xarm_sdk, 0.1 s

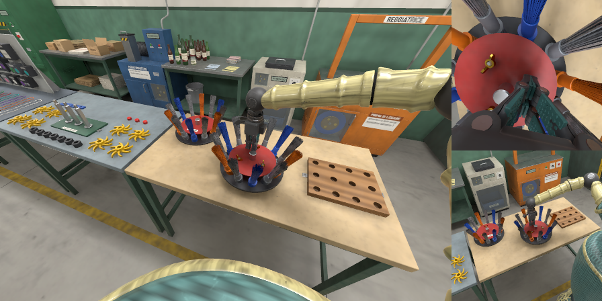R 728 74 128, 0 -1 -100, 97 -25 0, 0. Base. Camera 131 24 627, 72 21 -67, 28 -96 0
arm.set_servo_cartesian([728.4, 74.3, 128.4, 179.7, 0.3, 75.6])
arm.set_gripper_position(0)
base.move(0.0, 0.0, 0.0)

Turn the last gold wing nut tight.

arm.set_servo_cartesian([755.0, 94.4, 128.2, 179.8, 0.1, 75.7])
arm.set_gripper_position(1)
base.move(-0.1, 0.0, 0.0)
